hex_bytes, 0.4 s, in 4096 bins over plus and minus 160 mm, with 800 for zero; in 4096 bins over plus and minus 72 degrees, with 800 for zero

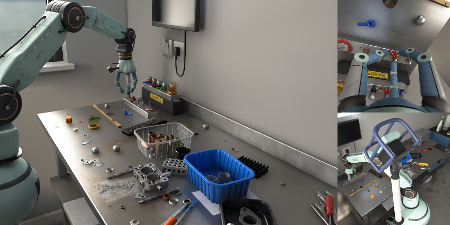R -193 400 1429, 1 100 1, -28 0 96, 31, tips 0 -24 147, 20 12 147, -21 12 147. Base. Camera 488, 0 34 94, 100 -1 0

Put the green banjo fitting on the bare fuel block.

9C36AA7F0802802C37C64800800800800800800800800800800800800
